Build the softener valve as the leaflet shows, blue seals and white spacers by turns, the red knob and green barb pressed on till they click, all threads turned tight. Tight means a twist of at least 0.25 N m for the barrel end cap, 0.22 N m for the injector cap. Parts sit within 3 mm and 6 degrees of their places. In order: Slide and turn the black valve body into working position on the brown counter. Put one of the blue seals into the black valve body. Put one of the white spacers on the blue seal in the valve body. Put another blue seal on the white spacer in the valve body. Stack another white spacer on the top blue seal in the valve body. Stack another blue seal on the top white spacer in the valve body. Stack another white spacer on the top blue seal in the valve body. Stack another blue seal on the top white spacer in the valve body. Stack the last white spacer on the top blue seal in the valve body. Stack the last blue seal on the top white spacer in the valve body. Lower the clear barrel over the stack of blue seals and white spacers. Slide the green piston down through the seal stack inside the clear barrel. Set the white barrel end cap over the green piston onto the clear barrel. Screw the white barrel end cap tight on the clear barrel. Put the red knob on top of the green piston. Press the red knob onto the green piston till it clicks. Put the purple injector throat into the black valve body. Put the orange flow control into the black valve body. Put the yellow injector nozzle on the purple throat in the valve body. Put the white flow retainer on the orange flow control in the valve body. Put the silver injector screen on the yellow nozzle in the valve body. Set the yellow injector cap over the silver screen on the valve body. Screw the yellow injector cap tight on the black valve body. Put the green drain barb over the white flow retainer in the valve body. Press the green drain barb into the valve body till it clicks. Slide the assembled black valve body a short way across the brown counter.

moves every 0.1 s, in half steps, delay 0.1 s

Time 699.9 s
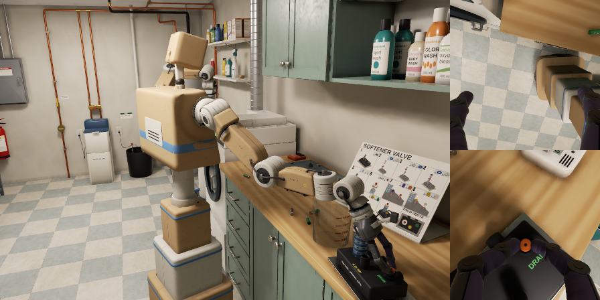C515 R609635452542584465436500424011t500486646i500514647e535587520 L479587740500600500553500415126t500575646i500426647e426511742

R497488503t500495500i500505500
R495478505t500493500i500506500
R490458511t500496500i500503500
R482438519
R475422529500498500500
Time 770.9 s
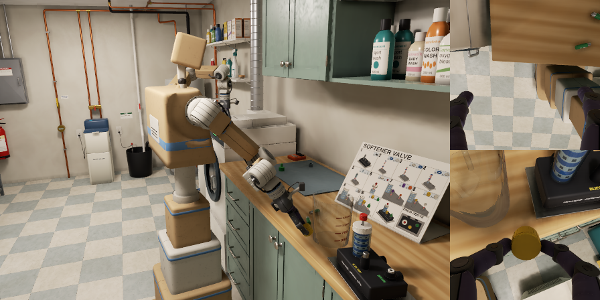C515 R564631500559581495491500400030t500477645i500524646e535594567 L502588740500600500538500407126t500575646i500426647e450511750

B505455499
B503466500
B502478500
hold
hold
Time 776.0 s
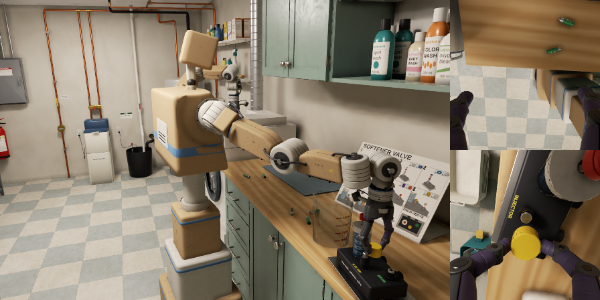C515 R600623458500600500590500543030t500477645i500524646e545566492 L512588721500600500537500407126t500575646i500426647e460511731

hold
R492496508
R488496516
R486498524
R485500529
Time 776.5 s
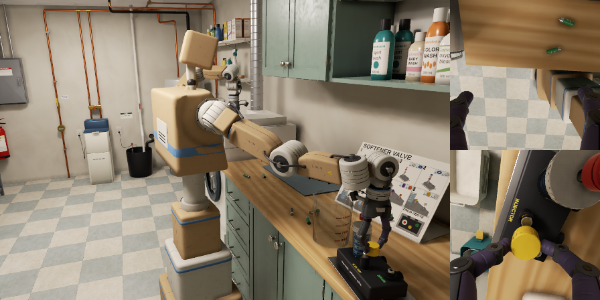C515 R598623460501600500590499543030t500477645i500524646e545568493 L512588721500600500537500407126t500575646i500426647e460511731

R485502522
R488502516
R492504508
R495510505
R496512501
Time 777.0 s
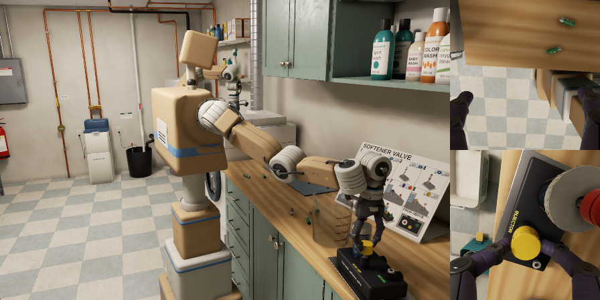C515 R597625464500600500590499543030t500477645i500524646e545574497 L512588721500600500537500407126t500575646i500426647e460511731

R496514501
R497514503
R497512503
R496508501
R496504501
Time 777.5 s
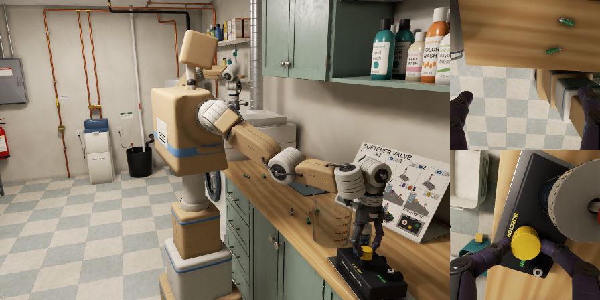C515 R597629464500600500590500543030t500477645i500524646e544575496 L512588721500600500537500407126t500575646i500426647e460511731

hold
hold
R497498503500542500500t500512496i500479493
R497498503500582500500t500516495i500474490
R497498503500600500500
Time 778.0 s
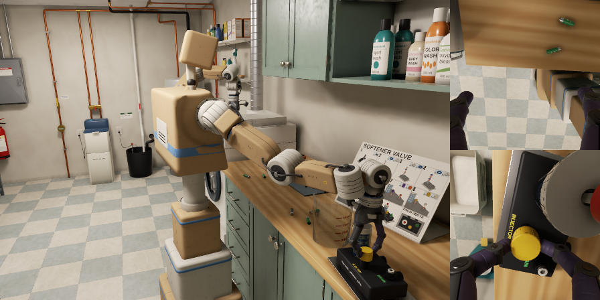C515 R597630464500600500597500524030t500477645i500523646e544576497 L512588721500600500537500407126t500575646i500426647e460511731

R497498503500602500500t500517494
R496498501500606500500
R496498501500604500500
R496498501500602500500
R498498501500596500500
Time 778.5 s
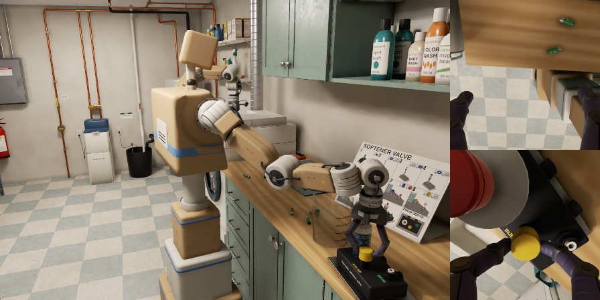C515 R596630464500600501577500436029t500477646i500523646e543582501 L512588721500600500537500407126t500575646i500426647e460511731

R498498501500562500500
hold
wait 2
Rt500509497i500487496
R498498501498496501500t500501500i500499500
R498498501498490501500t500498500i500502500
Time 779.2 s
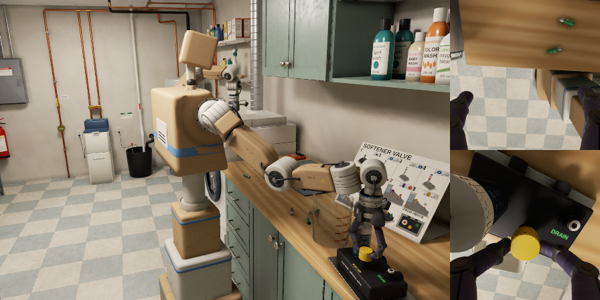C515 R596630464500600501549501413029t500477646i500523646e543583502 L512588721500600500537500407126t500575646i500426647e460511731

R498498501500480500500t500496500i500504500
R498498501502446499500
R496498501500410500500
R496496501499394498500
R496494501499392498500t500499500i500501500e506474484
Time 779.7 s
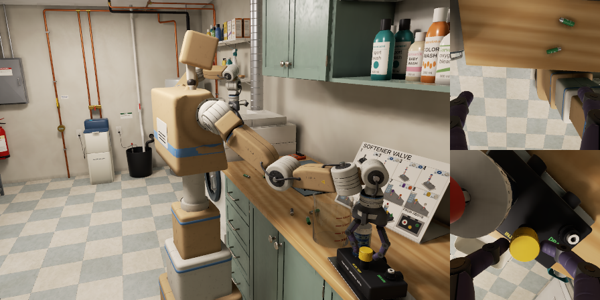C515 R597630464500600500578500438038t500472646i500527646e543582501 L512588721500600500537500407126t500575646i500426647e460511731

R496494501500392500500
R496496501502392499500i500501500
R496496501502390499500
R496496501500398500500
R497496503500434500500
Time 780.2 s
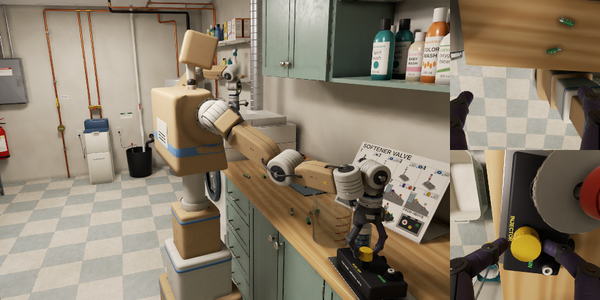C515 R596630464500600500595500532040t500471646i500528646e544575496 L512588721500600500537500407126t500575646i500426647e460511731

hold
hold
R496496501500500500500
hold
hold
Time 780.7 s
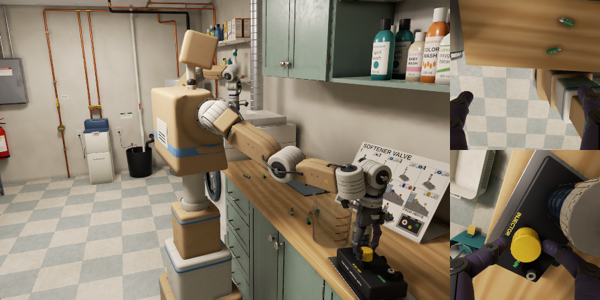C515 R597630464500600500581500558040t500471646i500528646e544573494 L512588721500600500537500407126t500575646i500426647e460511731

Rt500504500i500496500
hold
Rt500504500
Rt500504500i500501500
Rt500504500
Rt500501500i500499500
Rt500506498i500488497
